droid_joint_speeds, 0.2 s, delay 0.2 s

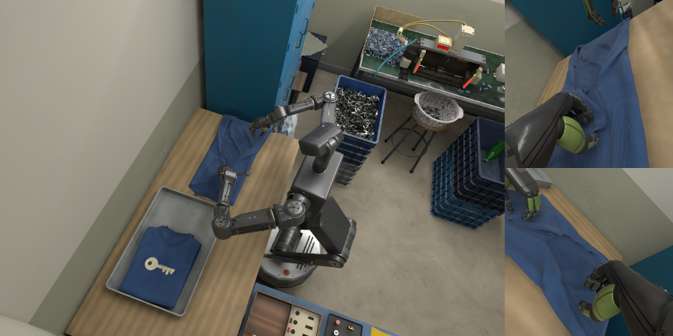R joints 72 79 -77 129 62 -58 39, 416 -272 902, 0 0 -100, 95 31 0, 26, tips 15 26 124, 21 67 126, 4 68 126, -13 68 121, -28 70 109. L joints 79 39 -96 110 63 -46 25, 452 38 833, 0 0 -100, -58 81 0, 26, tips 15 -26 124, 21 -68 126, 4 -66 126, -13 -67 122, -28 -70 110. Torso joints 371. Base. Camera 50 928 2490, 16 -52 -84, -90 -42 9

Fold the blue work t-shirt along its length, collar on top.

[0.00, 0.00, 0.00, 0.00, 0.00, 0.00, 0.00, 0.73, 0.000, 0.000, 0.000, 0.000, 0.000, 0.000, 0.000, 0.000, 0.000, 0.000, 0.000, 0.000, 0.000, 0.000, 0.000, 0.00, 0.00, 0.00, -0.01, 0.01, 0.00, -0.01, 0.69, -0.002, -0.006, 0.001, 0.000, 0.000, 0.000, 0.000, 0.000, 0.000, 0.000, 0.000, 0.000, 0.000, 0.000, 0.000, 0.000, 0.000, 0.000, 0.00]
